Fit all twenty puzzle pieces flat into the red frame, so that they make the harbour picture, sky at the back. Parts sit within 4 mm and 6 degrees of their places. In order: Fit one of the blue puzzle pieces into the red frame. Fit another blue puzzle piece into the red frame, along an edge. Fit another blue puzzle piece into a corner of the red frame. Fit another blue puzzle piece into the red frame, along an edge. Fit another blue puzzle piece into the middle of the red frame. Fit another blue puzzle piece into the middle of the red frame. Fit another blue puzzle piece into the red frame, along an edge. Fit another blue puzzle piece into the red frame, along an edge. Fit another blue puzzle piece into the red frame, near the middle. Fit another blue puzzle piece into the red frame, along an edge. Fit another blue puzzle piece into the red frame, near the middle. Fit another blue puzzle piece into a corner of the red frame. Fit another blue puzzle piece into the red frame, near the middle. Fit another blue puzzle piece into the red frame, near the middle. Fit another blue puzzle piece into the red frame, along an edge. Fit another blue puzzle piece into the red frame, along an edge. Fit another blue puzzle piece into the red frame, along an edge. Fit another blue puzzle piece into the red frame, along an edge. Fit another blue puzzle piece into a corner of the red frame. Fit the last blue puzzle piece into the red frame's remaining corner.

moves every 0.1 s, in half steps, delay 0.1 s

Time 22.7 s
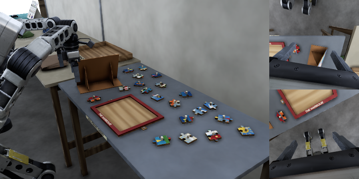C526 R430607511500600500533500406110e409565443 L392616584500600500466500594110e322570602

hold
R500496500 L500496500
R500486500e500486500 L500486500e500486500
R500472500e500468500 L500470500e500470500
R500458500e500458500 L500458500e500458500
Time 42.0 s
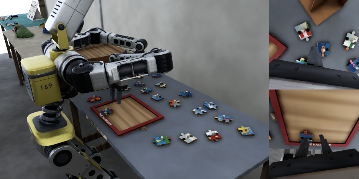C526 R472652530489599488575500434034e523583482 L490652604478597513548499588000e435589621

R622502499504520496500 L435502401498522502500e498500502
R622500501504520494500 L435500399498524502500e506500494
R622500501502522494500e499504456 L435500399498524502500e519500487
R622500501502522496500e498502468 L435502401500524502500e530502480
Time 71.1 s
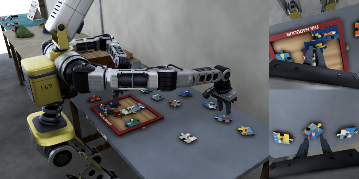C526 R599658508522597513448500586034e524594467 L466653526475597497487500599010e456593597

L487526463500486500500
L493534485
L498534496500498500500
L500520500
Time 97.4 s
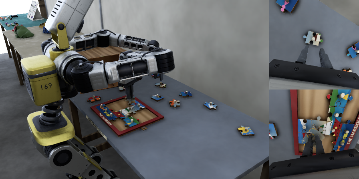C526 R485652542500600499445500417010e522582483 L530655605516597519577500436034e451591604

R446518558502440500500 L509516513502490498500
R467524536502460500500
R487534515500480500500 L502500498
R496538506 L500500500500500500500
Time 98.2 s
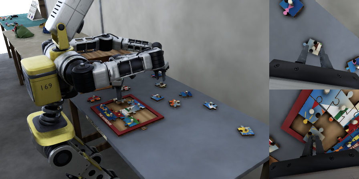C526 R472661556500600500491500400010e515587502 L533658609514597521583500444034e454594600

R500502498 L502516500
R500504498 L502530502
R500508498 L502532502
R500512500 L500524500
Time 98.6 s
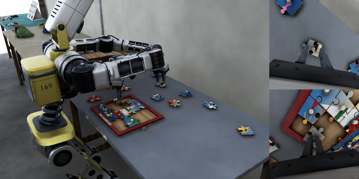C526 R472662556500600500491500400010e515587502 L533662610514597521583500444034e454596599

R500512500 L500514500
R500510500 L500508500
R502506500502500500500
hold
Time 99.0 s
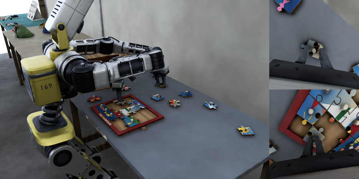C526 R472665556500600500491500400010e515589503 L533665610514597521583500444034e455598598

hold
R500502500
R500502500500500500524 L500500500500500500466
hold
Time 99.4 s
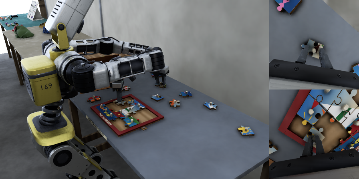C526 R472665556500600500491500400012e516589502 L533665609514597521583500444034e455598598

hold
hold
R500494500500502500500
R500470498500514502500
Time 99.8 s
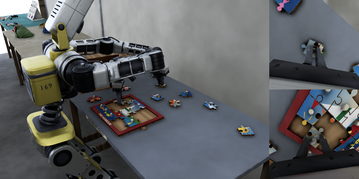C526 R472665556500600500490500400034e516589502 L533665609514597521583500444010e455598598

R508446495500528506500 L500496500500502500500
R541442481501542508500 L500472500500514500500
R577454461503554508500 L498446494500528500500
R596472451505558508500 L485440461500542500500e471452546
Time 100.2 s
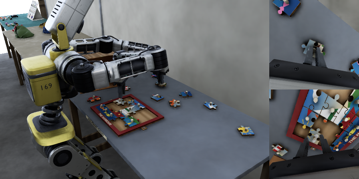C526 R478654553496600502466500406034e518585496 L533661610516597520579500438010e454597599

R598490449505554510500 L469450428500552500500
R602498449505554508500 L459468405500558500500
R606502448505558508500 L454488392500560502500
R610502446508560507500 L450498384500562502500e487488515
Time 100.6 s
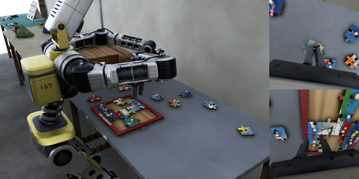C526 R500652542491599509430501429034e524585471 L526652593523596513549500413010e447588609

R610500444508560507500 L450500382498562502500e489490509
R610500444508558505500e484504413 L450500384498562502500e498492502
R610500446510558503500e482500422 L450502384498562502500
R610498448510558503500 L450500382500562500500
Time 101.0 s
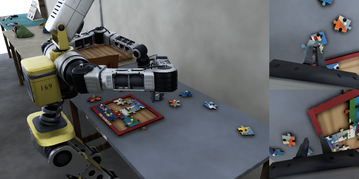C526 R524652529493598519406500466034e522587449 L515652568526597501504500400010e445586612

R610500446510560503500 L450502382500562500500
R612500446510560501500 L450502382498562500500
R612500444510560497500 L450502384498562502500
R610500444510558497500 L452506392500558502500
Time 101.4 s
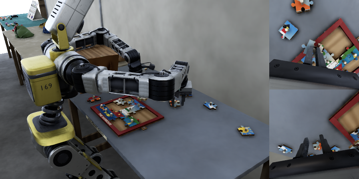C526 R548652517503596528401499511034e518588437 L504652543524597489458500409010e449587607

R610500446510558497500 L457512401500554500500e531506454
R612500446510560495500 L467518425498542500500
R612500444509560493500 L477522452498528500500
R612500444509560493500 L490530475500514500500
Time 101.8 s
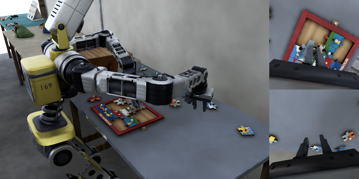C526 R572652504519593531415499553034e516589433 L495655524518597482429500430010e455588599

R610500446509558493500 L497536492
R610500446507558490500e514498529 L500528500e502512498
R610502448505560490500 L500512502498500500500
R606508450503556490500
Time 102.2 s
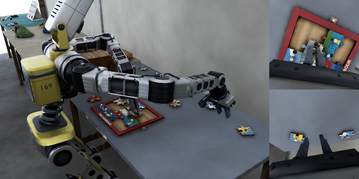C526 R596652491536590523447499585034e517590436 L494661522518597481426500433010e456592596

R596518453503552490500
R571524467503542490500
R543528481500528494500
R521520493498514496500
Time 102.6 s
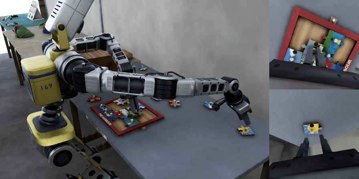C526 R614656482548587511479499598034e522594448 L494661522518597481426500433010e456592597

hold
hold
hold
R502516500
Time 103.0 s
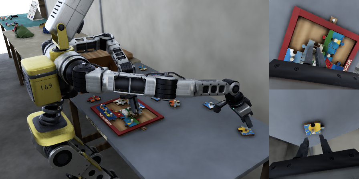C526 R616658481549587508483500599034e522595452 L494661522518597481426500433010e456592597

R502532500 L502500502
R500534502 L502504504
R500526502 L502506502
R500514500 L500504500
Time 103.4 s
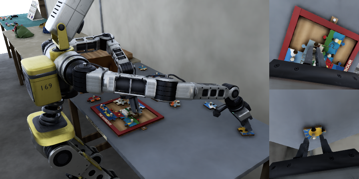C526 R616664481549587508483500599034e523598453 L494662523517597481426500433010e456592597

R500508500 L498502500
hold
L498500498
L500500498
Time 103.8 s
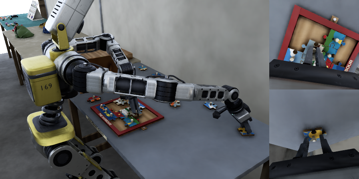C526 R616665481549587508483500599034e523599454 L494662523518597481426500433010e456593597

L502502498
L502504500
L500506500
L500508502
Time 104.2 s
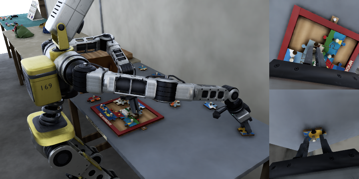C526 R616665481549587508483500599034e523599454 L494663522517597481426500433010e456593597

L500510500
hold
L498502500
hold
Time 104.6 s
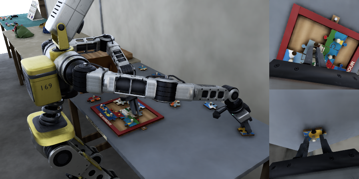C526 R616665481549587508483500599034e523599454 L494664522518597481426500433010e456594596

hold
R500500500502500500466 L500502500500500500524
R500496500502498500500 L500496500502498500500
R498470500500490500500 L500474502504494504500
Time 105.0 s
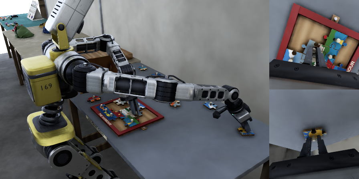C526 R616665481549587509483500599011e523599454 L494664522518597481426500433028e456594597

R492444505500478500500 L494450504506492506500
R464442523500468500500 L470446522509488509500
R435454541500462500500 L447456542511484513500
R414468552500458500500 L430472559513482515500
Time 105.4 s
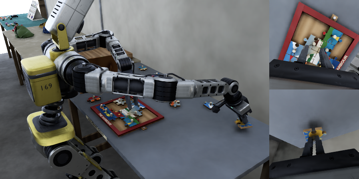C526 R611655485547587517465500594010e521594447 L490655526514598487431500427034e456588597

R397486561500456502500 L415486568513480515500e467472546
R389498568500452502500 L406496573513480517500e460476549
R387502570500452500500 L404500575513480519500e454480555
R387502570500452502500 L406502575511480519500
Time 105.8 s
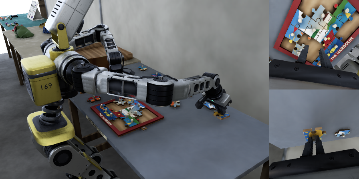C526 R589652498539587532436500577010e516591434 L472652541503600498443500418034e449582607

R387500568500452502500 L406502573511478519500
R387500568500452502500e497496490 L404502575511478519500
R387502568500450502500e502496500 L404502575511480521500
R387502570500450500500e507500509 L411510570509480521500
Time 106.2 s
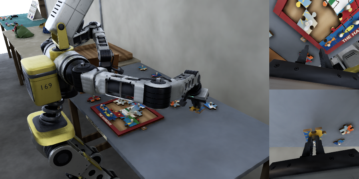C526 R565652513525587543413500550010e514591429 L451652557490599505456500410034e437580619

R387502570502452500500e509502517 L417520564507482519500
R387500568502452502500e512498525 L434526549507486515500
R387500566500452502500 L458528531505490510500
R389502566500452500500 L479522517501494508500
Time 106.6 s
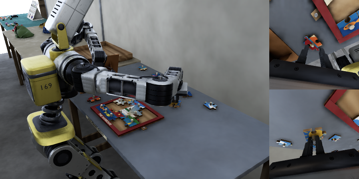C526 R540652529508587549401500515010e516590433 L436656569478597508468500405034e422582628

R389502566500452500500
R389500566500452502500
R389500566500454502500e525498574
R389500566500454500500e520498584
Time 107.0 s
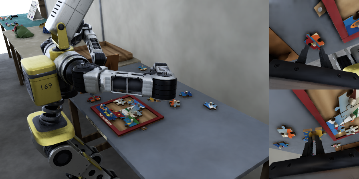C526 R516652543489587548402500479010e520591444 L434658571475597508469500405034e420584629

R387500566500452500500e515504593
R393504562500454500500e509508597 L500500500
R401510559502458500500e503510590
R422514547502466502500
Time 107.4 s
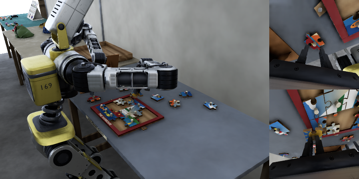C526 R493653558474587542415500447010e524591464 L434658571475597508469500405034e420583629

R448520530500476502500
R473526516500488500500
R490536505
R500530500
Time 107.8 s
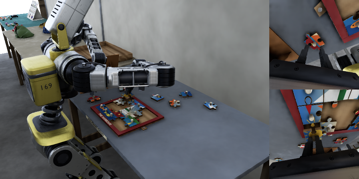C526 R483658564467587537424500435010e524595476 L434658571475597508469500405034e420584629

hold
R502502500
R500500500
R500500500500498500500
R500502500 L500510500
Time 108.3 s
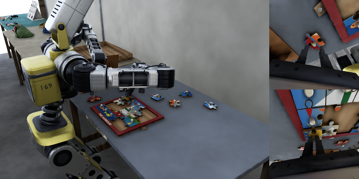C526 R483661564467587537424500435010e523597477 L434658571475597508469500405034e420584629

R502506502 L500524500
R500506502 L500530500502500498500
R498504502 L500526500
L498518500500500500500
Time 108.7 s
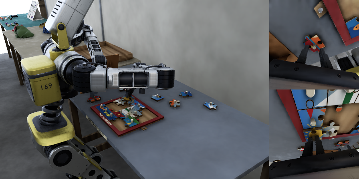C526 R483662564467587537425500434010e523598477 L434662571476597508469500405034e421586629

R498502498 L500510500
hold
R502500498 L500502498
R502502500
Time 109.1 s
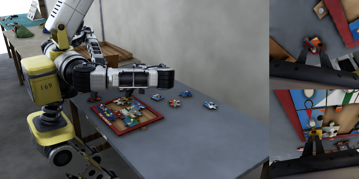C526 R482662564467587537425500434010e523598477 L434665571475597508469500405034e422588629

R502506500 L500500500
R500508500
R500510502
R500508502
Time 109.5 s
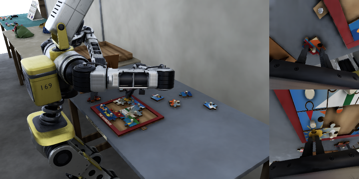C526 R483663564467587537425500434010e523598477 L434665571475597508469500405034e422588629

hold
hold
R500502498500500500524 L500500500500500500466
R500498498 L500496500500496500500
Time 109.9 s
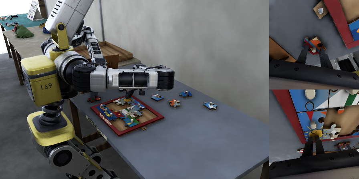C526 R483664564467587537425500434010e523599477 L434665571476597508469500405034e422588629

R500474500496500496500 L500474500500480500500
R510448499493500491500 L504452496500460500500
R545444491487500487500 L524444476500438500500e496466500
R584454482483500487500 L550448451500422500500e525470488
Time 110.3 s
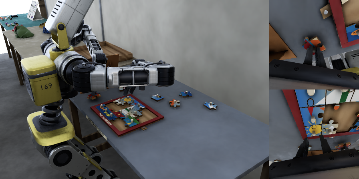C526 R484657564471589534425500434034e523595478 L435658570475597503490500400010e419585630

R608474476481500485500 L569466433500414500500e548484477
R616490474481500485500 L576486425500414500500e560496468
R618500474483500485500 L578498423500414500500e561500466
R618500474483500483500 L580502424498414500500e557504464
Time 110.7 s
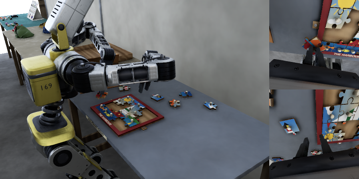C526 R508652558481596521425499434034e524588476 L450652555478597488551501414010e428581625

R618502474481500483500 L573510429498418500500e553508462
R616506476481500483500 L567516437500426498500e547508465
R608514478483500485500 L550520453500444498500e534508472
R594522481485500485500 L530522472500464498500e521508482
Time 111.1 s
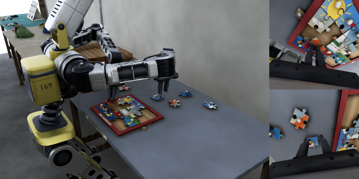C526 R533653552492599508425499434034e523586478 L465654540488597477590501457010e440582616

R567530487489500487500 L515532489500482498500e511514493
R539530493493500491500 L504538496500494500500e508516495
R516520497 L500526500e504516496
Le500508500
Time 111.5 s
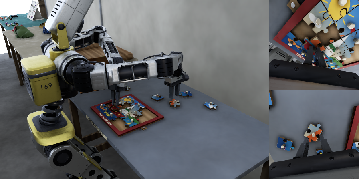C526 R546658549499600500425499434034e523588483 L467661538491597476595501468010e444585613

hold
R500498500
R502502500
R502516500
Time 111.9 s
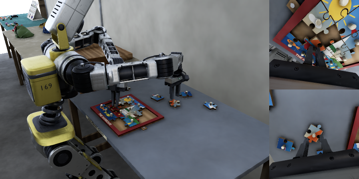C526 R546659549500600500425500434034e523588483 L467661538491597476595500468010e444586613

R500530500 L500504502
R500532498 L500508502
R500526500500500498500 L500512500
R500516500 L500512500
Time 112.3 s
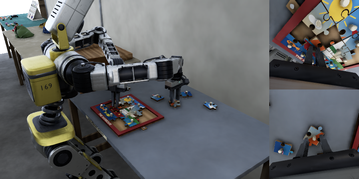C526 R546664549500600500425500434034e523591483 L467662538491597476595500468010e444587613

L500510500
R500502500 L500506500
hold
hold
R500500500500500500466 L500502500500500498524
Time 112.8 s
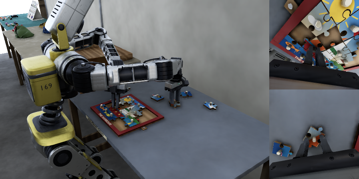C526 R546666549500600500425500434034e523592483 L467664538491597476595500468010e444588613

L500496500
L500472502504502498500
L505446510508504499500
L523444544512504497500e483452511
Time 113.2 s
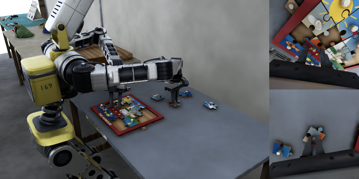C526 R546666549500600500425500434010e523592483 L467662538492597477594500467034e444586613

R500496500500496500500 L542458583514504495500e468462524
R500476500500480500500 L554476606516506495500e466476526
R494452500500462500500 L558492612517506493500e470488522
R468440498500442502500 L558498612517506493500e475492518
